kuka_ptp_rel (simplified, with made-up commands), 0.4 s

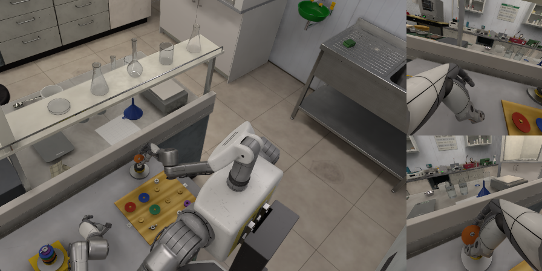R joints 18 28 -49 101 -16 -65 123, 644 -135 112, 47 46 -76, 70 -71 0, 35, tips 12 12 134, 16 78 135, 7 48 72, -11 45 64. L joints 5 58 -33 108 -148 24 -98, 520 232 99, 22 -68 -70, -95 -31 0, 45, tips 12 -9 134, 16 -93 136, 7 -47 81, -11 -43 72. Torso joints 896. Camera -155 612 1523, 35 -58 -74, -77 -63 13

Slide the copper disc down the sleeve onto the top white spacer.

R: PTP_REL {A1 -0.10, A2 -0.10, A3 0.03, A4 -0.67, A5 -0.21, A6 0.64, A7 0.17}
R: GRIP(19.3)
L: GRIP(44.4)
